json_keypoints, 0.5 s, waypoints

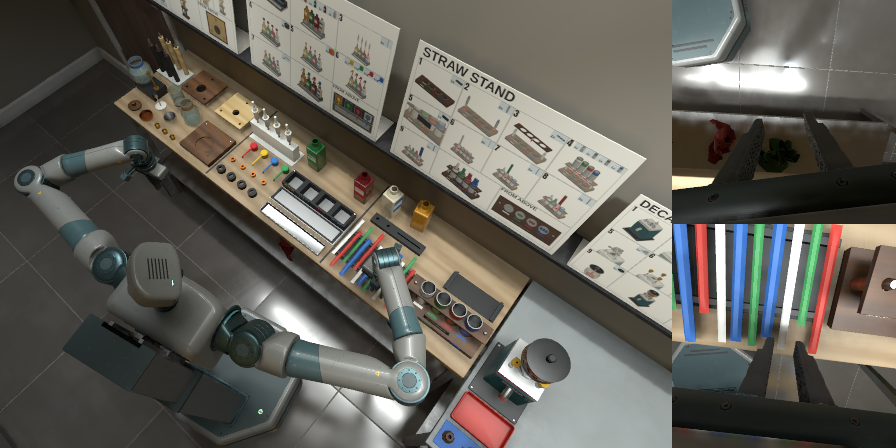R 438 -465 64, -3 1 -100, -23 -97 0, 28. L 422 426 85, 0 0 -100, 0 100 0, 55. Base. Camera -37 -578 1488, 40 23 -89, 46 -89 -2
{"right": {"points": [441.6, -465.9, 183.5, 443.1, -441.5, 63.6, 432.3, -488.1, 63.5]}, "left": {"points": [422.3, 425.5, 204.9, 422.6, 463.4, 85.0, 422.4, 388.1, 84.9]}, "base": [0.0, 0.0, 0.000]}

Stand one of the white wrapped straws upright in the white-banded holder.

{"right": {"points": [441.2, -464.3, 178.2, 442.6, -439.9, 58.3, 431.9, -486.5, 58.2]}, "left": {"points": [422.3, 425.9, 204.8, 422.6, 463.6, 84.8, 422.4, 388.3, 84.8]}, "base": [0.0, 0.1, 0.001]}
